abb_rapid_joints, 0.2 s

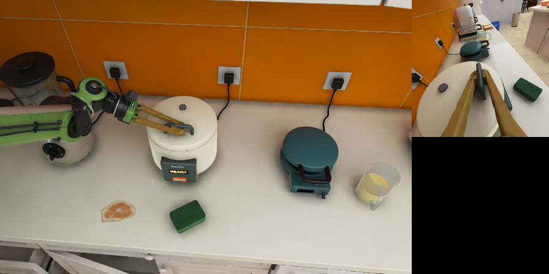R joints -68 27 129 -61 69 79, 533 633 1128, 89 2 -46, 2 -100 0, 6. Torso joints 265. Camera 685 28 1834, -7 63 -77, 99 10 -1
MoveAbsJ [-67.8,26.5,129.0,-61.4,69.3,79.0], vmax, fine, tool0;
g_MoveTo 6.1;
Set_torso [264.7];

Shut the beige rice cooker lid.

MoveAbsJ [-67.8,26.5,128.9,-61.0,69.6,78.4], vmax, fine, tool0;
g_MoveTo 36.2;
Set_torso [263.9];
